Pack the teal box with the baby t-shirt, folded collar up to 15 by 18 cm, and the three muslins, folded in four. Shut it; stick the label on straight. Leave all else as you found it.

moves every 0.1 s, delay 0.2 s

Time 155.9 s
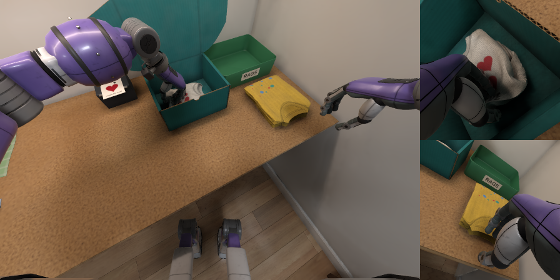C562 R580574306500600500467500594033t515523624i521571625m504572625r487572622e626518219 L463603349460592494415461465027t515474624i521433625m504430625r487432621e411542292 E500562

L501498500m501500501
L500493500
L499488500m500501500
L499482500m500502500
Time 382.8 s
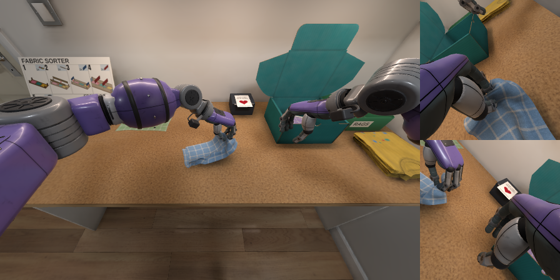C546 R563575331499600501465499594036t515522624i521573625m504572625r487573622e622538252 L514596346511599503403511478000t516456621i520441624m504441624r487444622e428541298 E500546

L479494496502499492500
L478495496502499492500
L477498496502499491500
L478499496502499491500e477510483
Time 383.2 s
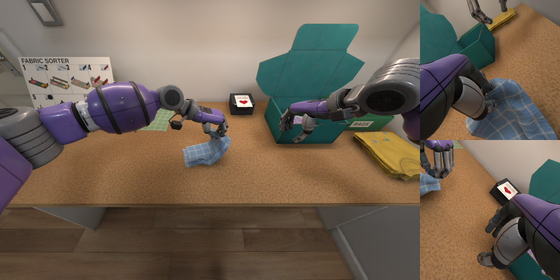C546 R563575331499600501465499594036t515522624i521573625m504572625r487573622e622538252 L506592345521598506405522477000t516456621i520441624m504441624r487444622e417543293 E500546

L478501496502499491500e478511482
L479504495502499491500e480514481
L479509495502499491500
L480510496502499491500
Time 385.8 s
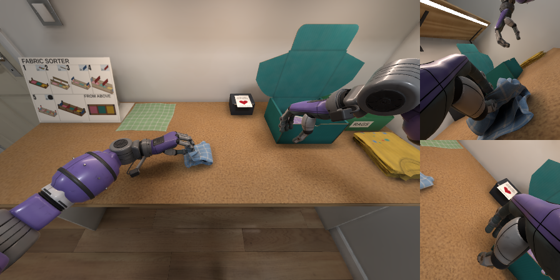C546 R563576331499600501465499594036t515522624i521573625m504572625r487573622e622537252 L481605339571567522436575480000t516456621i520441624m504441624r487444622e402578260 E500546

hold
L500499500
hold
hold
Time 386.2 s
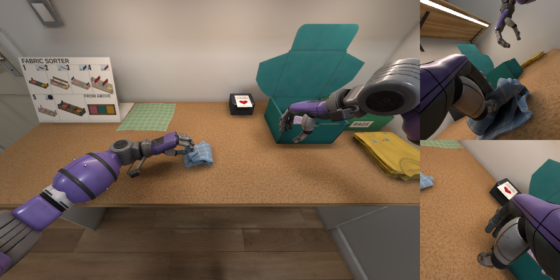C546 R563576331499600501465499594036t515522624i521573625m504572625r487573622e622538252 L480605339571566522436575481000t516456621i520441624m504441624r487444622e403579260 E500546

hold
L501499500t500496499i500505499m500502500r500499500
Lt500503501i500501500m500499500r500496500
L501499501t499512503i501495501m500495501r500491500
L501499501t499512503i501496501m500497501r500494500
L502499500t500515502i500491501m500493501r500491500
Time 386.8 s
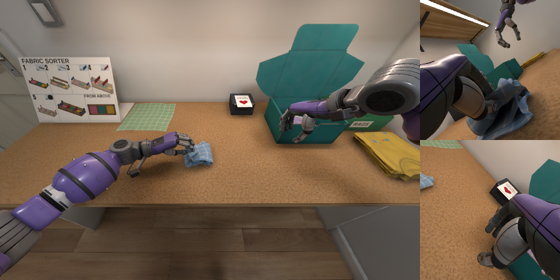C546 R563576331499600501465499594036t515522624i521573625m504572625r487573622e622538252 L481605339571567522436575480002t516458622i520441625m504440624r487442622e402578260 E500546

L502499500t500505500i500498500m500499500r500498500
L501498500t500507500i500494500m500494500r500494500
Lt500506500i500495500m500494500r500495500
L500499500i500495500r500495500
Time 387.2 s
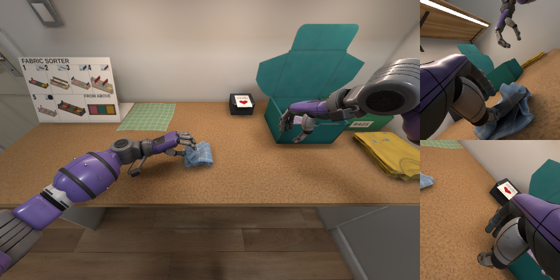C546 R563576331499600501465499594036t515522624i521573625m504572625r487573622e622538252 L481604339571567522436575480022t515472624i521434626m504435625r487434622e403578260 E500546

L499500500t500501500i500499500m500499500r500499500
L492499498t500504500i500496500m500497500r500496500
L484497496500500501500t500502500i500498500m500498500r500498500e495501491
L483493496499500503500t500506500i500495500m500495500r500495500
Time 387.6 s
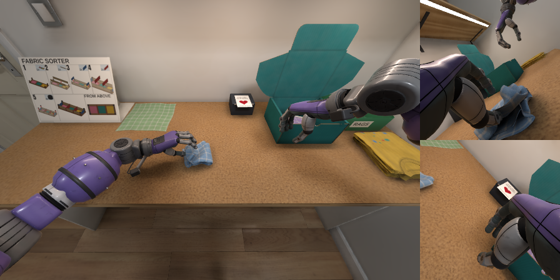C546 R563576331499600501465499594036t515522624i521573625m504572625r487573622e622538252 L481604339571567522436575481032t515477624i521430626m504429625r487429622e402578260 E500546

L488490496498501507500t500504500m500496500
L495484498496501512500
L499481500495501515500
L501480501495501516500
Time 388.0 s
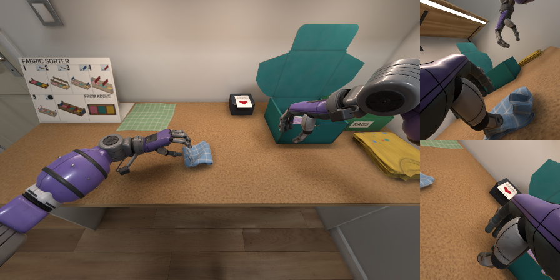C546 R563576331499600501465499594036t515522624i521573625m504572625r487573622e622538252 L475601337567572520431570480043t515482624i521424626m504424625r487424622e399576258 E500546

L503482501495501516500
L506484501496501516500
L510486503496501516500
L518488505495501517500
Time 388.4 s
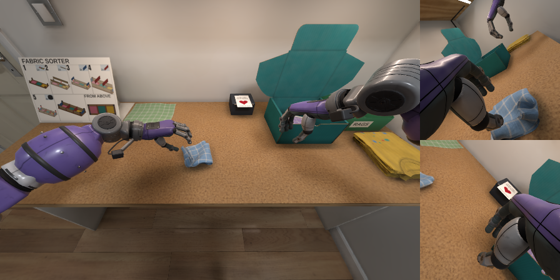C546 R563576331500600501465499594036t515522624i521573625m504572625r487573622e622538252 L475594337548587514417550476044t515483624i521424626m504424625r487423622e394563264 E500546

L525490507495501517500e518478533
L531491509496501517500e526478537
L533492511496501516500e532481537
L530494509496501513500e532486531
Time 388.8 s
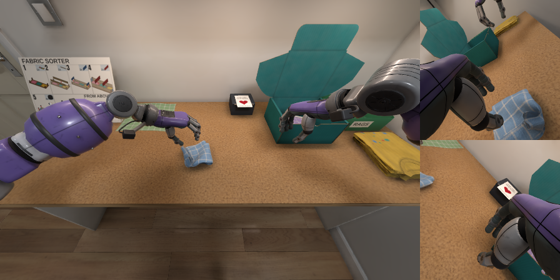C546 R563576331500600501465499594036t515522624i521573625m504572625r487573622e622538252 L482589339526596507407527475044t515483624i521424626m504424625r487423622e398554275 E500546

L522497506497501509500e524490521
L512498503
hold
hold
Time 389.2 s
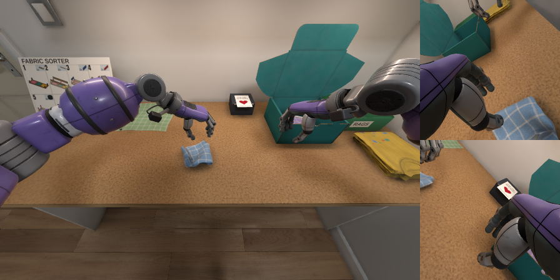C546 R563576331500600501465499594036t515522624i521573625m504572625r487573622e622537252 L493587342509600502403509476044t515483624i521424626m504423625r487423622e410547288 E500546

hold
L493503494500500501500t500502500i500498500m500498500r500498500
L485505488500500502500
L479509484499500503500t500505500i500495500m500495500r500495500
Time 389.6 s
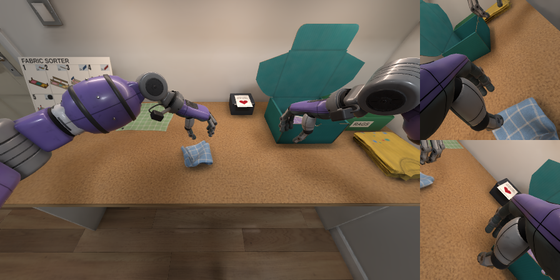C546 R563575331499600501465499594036t515522624i521573625m504572625r487573622e622538252 L493587342509600502403509476044t515483624i521424626m504423625r487423622e411547288 E500546

L477513483499500504500t500502500i500498500m500499500r500498500
L481516485499500504500t500506500i500494500m500495500r500494500
L486519489499500504500
L492521494499500503500
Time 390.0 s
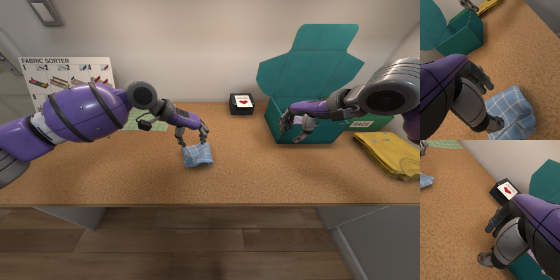C546 R563575331499600501465499594036t515522624i521573625m504572625r487573622e622538252 L484592336504600502403504476051t515486624i521420626m504420625r487419622e404548283 E500546

L497525497499500502500
L499527500
L499528500e503509499
L496522499
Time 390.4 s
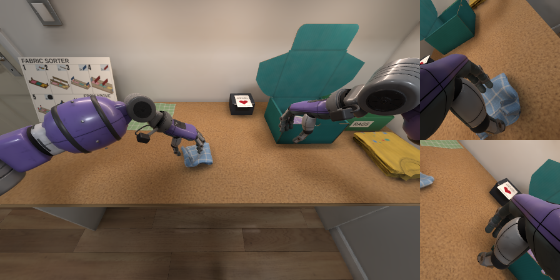C546 R563575331499600501465499594036t515522624i521573625m504572625r487573622e622538252 L481601333500600500403500475059t514490624i521416626m504416625r487415622e402550280 E500546

L493515498
L491507498
L490502497
L489500497
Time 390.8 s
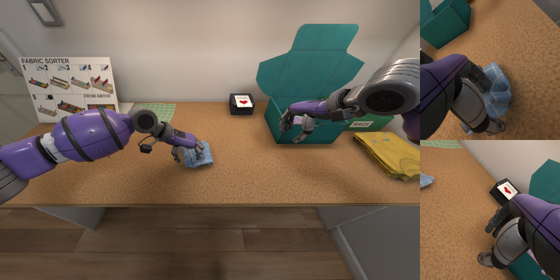C546 R563575331499600501465499594036t515522624i521573625m504572625r487573622e622538252 L479610333500600500403500475059t514490624i521416626m504416625r487415622e402554279 E500546

L489500497
L489500497
L489501497
L490501498
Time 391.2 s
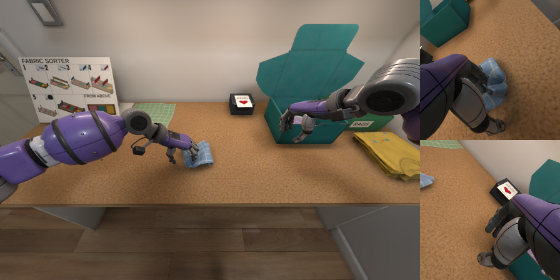C546 R563575331499600501465499594036t515522624i521573625m504572625r487573622e622538252 L475610331500600500403500475059t514491624i521416626m504416625r487415622e399554277 E500546

L491501498
L492501498
L492501498
L492501498
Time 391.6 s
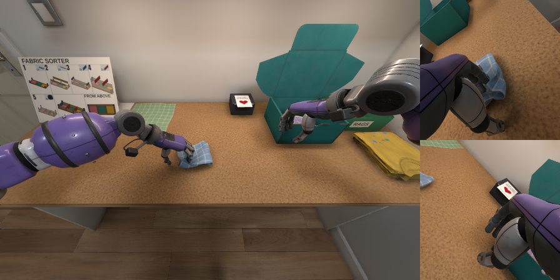C546 R563575331499600501465499594036t515522624i521573625m504572625r487573622e622538252 L470610330500600500403500475060t514491624i521416626m504416625r487415622e397553274 E500546

L492502498
L492501498
L492500498
L492500498
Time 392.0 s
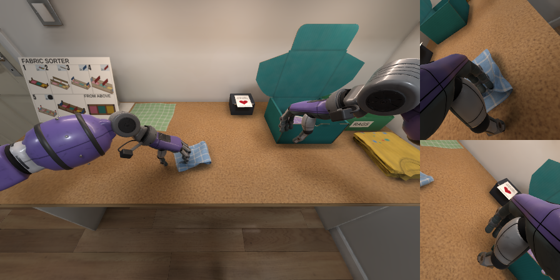C546 R563575331499600501465499594036t515522624i521573625m504572625r487573622e622538252 L467611330500600500403500475060t514491624i521416626m504416625r487415622e395553272 E500546

L492501498
L492501498
L492500498
L494495499
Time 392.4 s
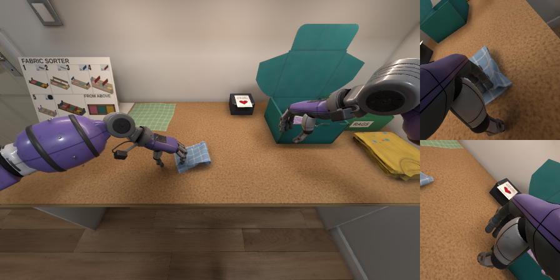C546 R563575331499600501465499594036t515522624i521573625m504572625r487573622e622538252 L464611329500600500403500475060t514491624i521416626m504416625r487415622e393553270 E500546

L495490499
L496487499
L497487499t501497500i500502500m500503500r500503500
L502483502t501495500i500501500m500501500e500491504
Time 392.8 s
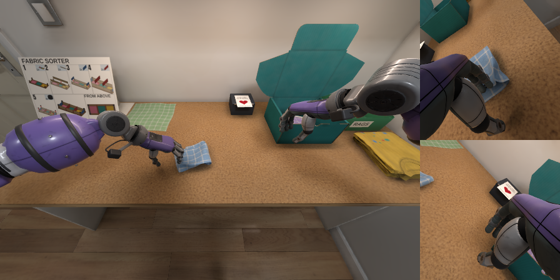C546 R563575331499600501465499594036t515522624i521573625m504572625r487573622e622538252 L461608328500600500403500475060t514491624i521416626m504416625r487415622e391552268 E500546

L509479505t501491500i500504500m500502500r500505500e503489509
L517478507t500498500i500504500m500503500e508492514
L522481509500501500500t500498500i500502500m500502500
L527487511500502500500t500493499i500504499m500504499
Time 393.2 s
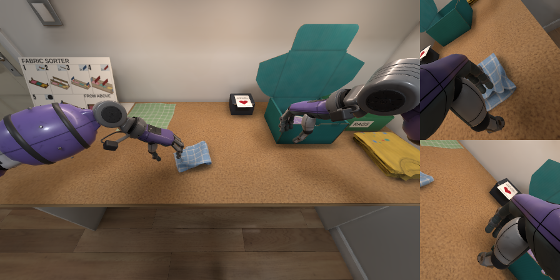C546 R563575331500600501465499594036t515522624i521573625m504572625r487573622e622538252 L463601329500600500403500475051t516484624i521418626m504418625r487419622e391548269 E500546

L531493512500503500500t500501500i500501500m500501500
L534497513500504500500
L536498513500504500500
L530499511
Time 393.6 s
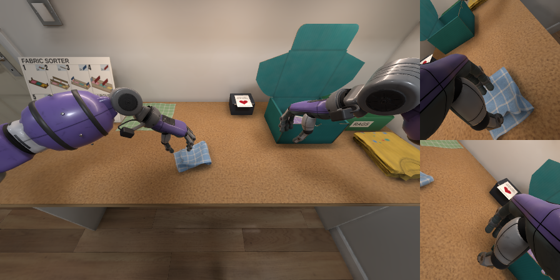C546 R563575331500600501465499594036t515522624i521573625m504572625r487573622e622538252 L475596334500600500402500479046t515482624i521421625m504421625r487420622e398548278 E500546

L522499508501502500500
L512499504
hold
hold
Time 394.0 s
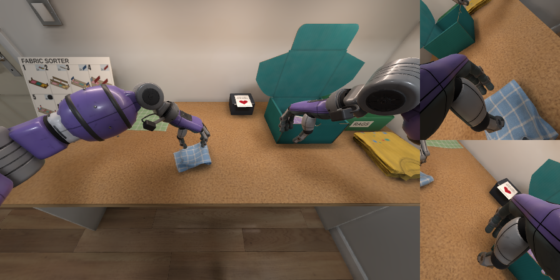C546 R563575331500600501465499594036t515522624i521573625m504572625r487573622e622538252 L486595338500600500402500483049t515485624i521421626m504420625r487420622e408549286 E500546

hold
L510507503500499500500t500498500i500501500m500501500r500503500
L520513506499499501500t500494499i500504499m500502499r500505500e518502511
L522518506499499502500t500495500i500505500m500505500
L516518505500499502500t500498500i500502500m500502500r500505500
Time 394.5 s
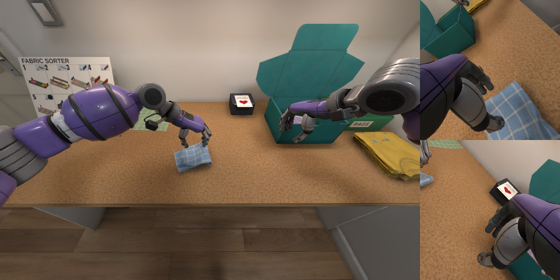C546 R563575331500600501465499594036t515522624i521573625m504572625r487573622e622538252 L488596339500600501402500482049t515485624i521421626m504421625r487421622e410550287 E500546

L509523502t500494500i500504500m500503500r500504500
L503523501t500497500i500504500m500504500
L501520499t500497500i500504500m500505500r500502500
L500515500i500501500m500501500
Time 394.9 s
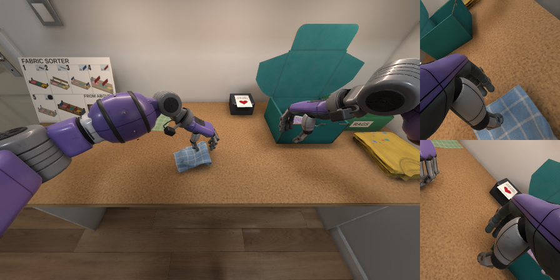C546 R563576331500600501465499594036t515522624i521573625m504572625r487573622e622538252 L495604341498600499402498481040t515480624i521425625m504424625r487427622e417552290 E500546

L500509500t500493499i500504499m500501499r500504500
L500506500t500499500i500501500m500501500r500502500
L500504500t500495499i500504500m500503500r500504500
L500503500t500501500i500499500m500499500r500499500
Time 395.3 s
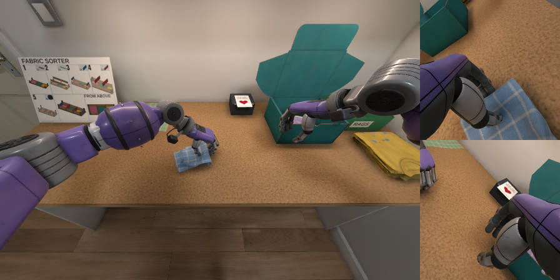C546 R563576331499600501465499594036t515522624i521573625m504572625r487573622e622538252 L495611341498600499402498481032t516476624i521430625m504428625r487430622e418556290 E500546

Lt500496500i500502500m500501500r500502500
L500501500t500494499i500503499r500502500
Lt500496500i500502500
Li500501500r500502500
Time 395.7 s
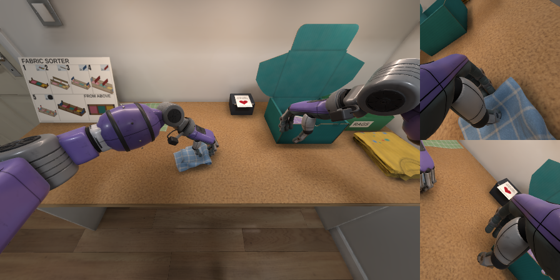C546 R563576331499600501465499594036t515522624i521573625m504572625r487573622e622538252 L495612341498600500402498481028t516473624i521431625m504429625r487432622e418556290 E500546

Lt500501500r500502500
Lt500501500m500501500r500502500
hold
Lt500503501i500499500r500498500
Lr500498500
L499501500t500498500i500502500m500501500r500501500
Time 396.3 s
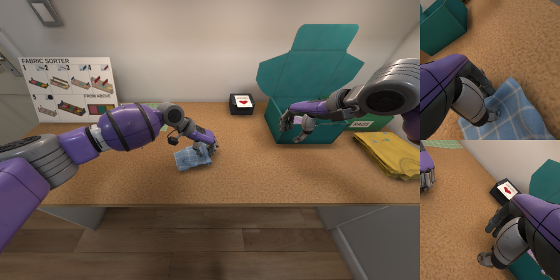C546 R563576331499600501465499594036t515522624i521573625m504572625r487573622e622538252 L495612341498600500402498481023t516470623i521434625m504431625r487436622e418556290 E500546

L498501500t500492498i500505499m500502499
L497501499t501488497i500507499m500504499
L498501499t501489497i500506498r500502500
L498500500m500503500
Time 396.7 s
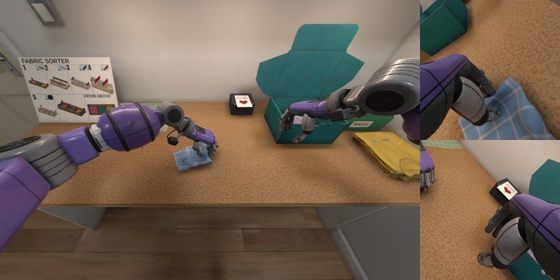C546 R563576331499600501465499594036t515522624i521573625m504572625r487573622e622538252 L495612341498600500402498481020t516468623i521435625m504432625r487436622e418556289 E500546

L498500500t500496499i500503499m500503500r500502500
L498500500
L498500499i500503500r500502500
L498500499t500497500m500502500r500502500
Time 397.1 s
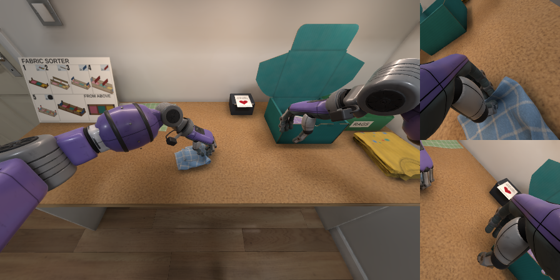C546 R563576331499600501465499594036t515522624i521573625m504572625r487573622e622538252 L494612340498600500402498481006t516459621i521440623m504436624r487438622e417556289 E500546

L498500500t500497499i499504499r500502500
Lt500496499m500502499r500502500
Lt500496499i500505499m500503499r500502499
hold
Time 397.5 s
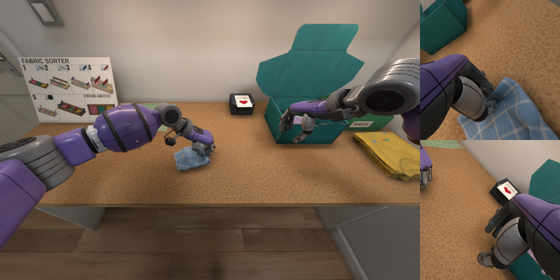C546 R563576331499600501465499594036t515522624i521573625m504572625r487573622e622538252 L493612340498600500402498481004t516458621i521441624m504437625r487440622e417556289 E500546

Lt500496499r500502500
hold
Lt500495499i499505499m500502500
hold
Lt500495498i500506498r500502499
Lt500494498i500507498m500503499r500503499
hold
Lm500503499
Lt500493498
L499501499
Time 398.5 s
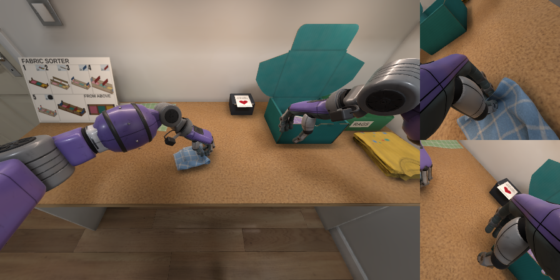C546 R563576331499600501465499594036t515522624i521573625m504572625r487573622e622538252 L493612340498600500402498481002t516458622i521442625m504440624r487444621e417556289 E500546

Lm500503499
Li500507498
Lt500493497r500502500
hold
L500501500t500492497i499508497
hold
L500499500
L499493500
L498485500
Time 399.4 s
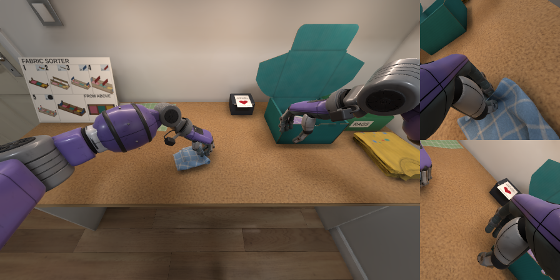C546 R563576331499600501465499594036t515522624i521573625m504572625r487573622e622538252 L493612340498600500402498481001t516458622i521442625m504440624r487445622e416556289 E500546

L496477500m500503499
L494473499500499498500e490486499
L491471499501499495500
L489472499502498493500
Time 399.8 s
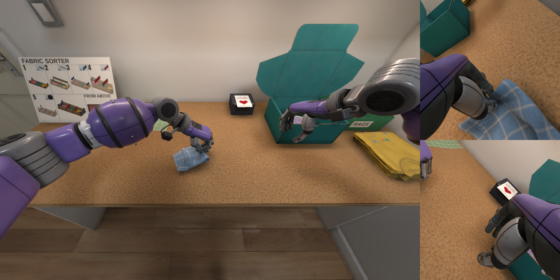C546 R563576331499600501465499594036t515522624i521573625m504572625r487573622e622538252 L492605340498600500402498481001t516457622i520442625m504442624r487445622e415554289 E500546

L487473499502498492500
L487473498501499492500
L486473498501499493500
L487473499501499496500
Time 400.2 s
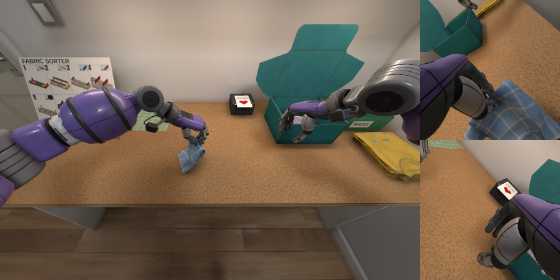C546 R563576331499600501465499594036t515522624i521573625m504572625r487573622e622538252 L488593339508600502403509479000t516457622i520442625m504442624r487445622e408550285 E500546

L486473501500499498500
L487473501
L486472502e493485498
L488472502e494486498
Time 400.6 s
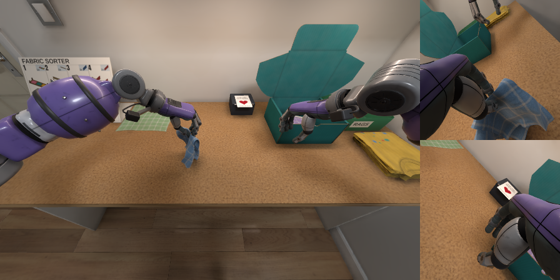C546 R563576331499600501465499594036t515522624i521573625m504572625r487573622e622538252 L482582339514599503404514477000t516457622i520442625m504442624r487445622e402547282 E500546

L490472502500500499500e496488499
L493472502500499498500e496490498
L495471502501498495500e494492496
L496471501502496491500e492496493
